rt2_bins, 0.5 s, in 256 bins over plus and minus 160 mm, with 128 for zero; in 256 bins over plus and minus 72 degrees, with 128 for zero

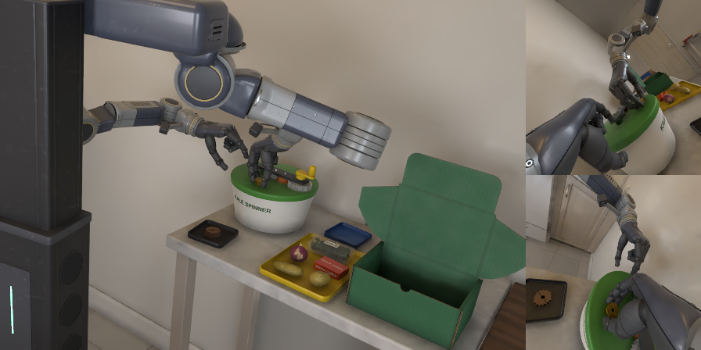R 466 -209 957, 0 0 -100, 62 79 0, 22, tips 15 27 124, 24 62 126, 7 66 125, -10 40 66, -22 39 59. L 543 -106 961, -1 -65 -76, 1 76 -65, 39, tips 15 -10 124, 15 -84 125, 6 -44 74, -10 -40 66, -21 -39 59. Base. Camera -845 -640 1518, 88 29 -37, 35 -93 12

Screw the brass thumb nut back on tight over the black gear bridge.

0 128 128 129 128 128 128 239 128 132 127 127 126 127 127 125 126 128 128 124 129 128 126 128 128 128 128 128 128 151 128 128 128 128 128 128 128 128 128 128 128 128 128 128 128 128 128 128
